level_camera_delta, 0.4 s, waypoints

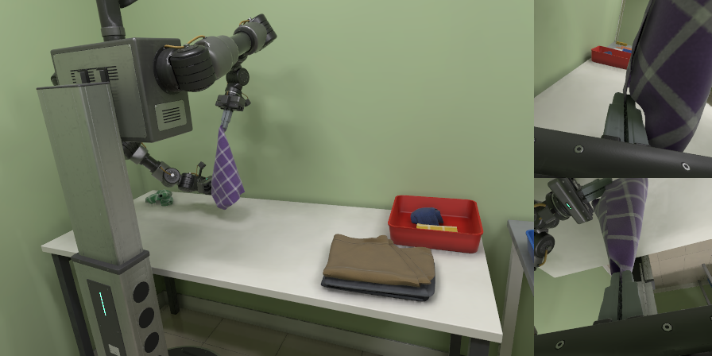R -191 231 1484, -32 87 -38, 85 8 -53, 2. L -207 493 1506, 92 1 -38, -38 0 -92, 2. Base. Camera 636, -2 30 95, 100 8 0

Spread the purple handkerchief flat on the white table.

R508496484517477504498 L463477509508501516498 B500500500
